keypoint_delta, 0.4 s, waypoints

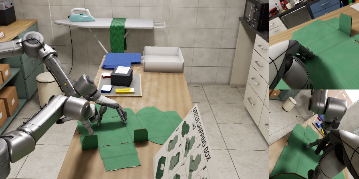R -175 698 1056, 23 95 22, -8 -21 97, 27, tips 15 21 122, 17 81 123, 7 47 80, -10 43 71. L -104 775 1206, 8 98 -19, -97 3 -25, 104, tips 9 12 132, 25 -112 135, 7 -113 135, -11 -113 131. Base. Camera 792, 0 44 90, 100 -1 0

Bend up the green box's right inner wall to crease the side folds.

R522503474509498495507497504t501500500i499500500m500500500r500500500 L499512500510500501490500495t501494502m499506502r500500500 B500500500
